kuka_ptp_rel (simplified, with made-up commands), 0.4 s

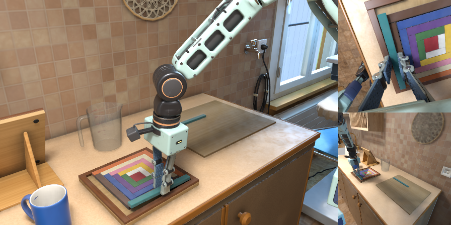R joints -32 37 10 100 -15 40 -29, 451 321 52, 10 1 -99, 98 -17 10, 17. Torso joints 437. Base. Camera 38 783 513, 59 -71 -39, -77 -64 -1

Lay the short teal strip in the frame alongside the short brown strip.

PTP_REL {A1 -1.58, A2 0.93, A3 -1.02, A4 -0.98, A5 -0.97, A6 1.45, A7 1.47}
GRIP(12.5)
